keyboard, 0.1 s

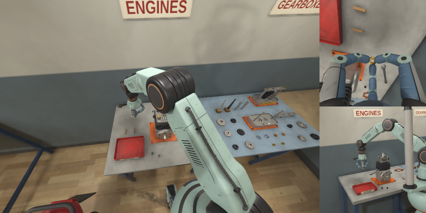R -164 614 455, 0 100 0, 17 0 98, 14, tips 0 -16 133, 12 7 133, -13 7 132. Base. Head -8 50. Camera 744, 0 77 64, 100 0 0

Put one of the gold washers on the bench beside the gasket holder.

> a3 f19 w1 x14
